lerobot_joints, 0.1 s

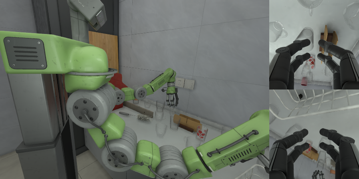R joints 21 29 31 72 106 -163 -104, 622 -273 166, 30 40 -87, -96 13 -27, 24, tips 18 -20 147, 18 20 147, -18 20 147, -18 -20 147. L joints 11 43 37 41 94 -165 -77, 658 240 181, 7 -28 -96, 87 48 -7, 17, tips 18 16 146, 18 -16 147, -18 -16 147, -18 16 147. Torso joints 588. Base. Camera 104 -552 554, 26 93 -27, 96 -26 4
{"right_j1.pos": 20.8, "right_j2.pos": 28.7, "right_j3.pos": 30.6, "right_j4.pos": 71.9, "right_j5.pos": 106.4, "right_j6.pos": -162.8, "right_j7.pos": -104.2, "right_grip.pos": 19, "right_thumb_x.pos": 18.4, "right_thumb_y.pos": -20.2, "right_thumb_z.pos": 146.8, "right_index_x.pos": 18.4, "right_index_y.pos": 20.1, "right_index_z.pos": 146.8, "right_middle_x.pos": -18.4, "right_middle_y.pos": 20.1, "right_middle_z.pos": 146.8, "right_ring_x.pos": -18.4, "right_ring_y.pos": -19.9, "right_ring_z.pos": 146.7, "left_j1.pos": 11.4, "left_j2.pos": 43.2, "left_j3.pos": 36.7, "left_j4.pos": 41.0, "left_j5.pos": 94.5, "left_j6.pos": -165.3, "left_j7.pos": -77.1, "left_grip.pos": 13, "left_thumb_x.pos": 18.4, "left_thumb_y.pos": 16.5, "left_thumb_z.pos": 146.4, "left_index_x.pos": 18.4, "left_index_y.pos": -16.3, "left_index_z.pos": 146.8, "left_middle_x.pos": -18.4, "left_middle_y.pos": -16.3, "left_middle_z.pos": 146.8, "left_ring_x.pos": -18.4, "left_ring_y.pos": 16.0, "left_ring_z.pos": 146.8, "t1.pos": 588.3, "forward.pos": 0.0, "left.pos": 0.0, "turn_left.pos": 0.0}

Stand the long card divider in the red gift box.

{"right_j1.pos": 20.8, "right_j2.pos": 28.8, "right_j3.pos": 30.3, "right_j4.pos": 72.0, "right_j5.pos": 106.2, "right_j6.pos": -162.6, "right_j7.pos": -104.4, "right_grip.pos": 19, "right_thumb_x.pos": 18.4, "right_thumb_y.pos": -20.4, "right_thumb_z.pos": 146.4, "right_index_x.pos": 18.4, "right_index_y.pos": 20.4, "right_index_z.pos": 146.9, "right_middle_x.pos": -18.4, "right_middle_y.pos": 20.4, "right_middle_z.pos": 146.9, "right_ring_x.pos": -18.4, "right_ring_y.pos": -20.0, "right_ring_z.pos": 146.9, "left_j1.pos": 11.2, "left_j2.pos": 47.6, "left_j3.pos": 27.0, "left_j4.pos": 44.8, "left_j5.pos": 90.6, "left_j6.pos": -161.1, "left_j7.pos": -81.1, "left_grip.pos": 11, "left_thumb_x.pos": 18.4, "left_thumb_y.pos": 14.4, "left_thumb_z.pos": 145.9, "left_index_x.pos": 18.4, "left_index_y.pos": -12.8, "left_index_z.pos": 145.8, "left_middle_x.pos": -18.4, "left_middle_y.pos": -12.8, "left_middle_z.pos": 145.8, "left_ring_x.pos": -18.4, "left_ring_y.pos": 12.5, "left_ring_z.pos": 145.8, "t1.pos": 588.3, "forward.pos": 0.0, "left.pos": -0.1, "turn_left.pos": 0.0}
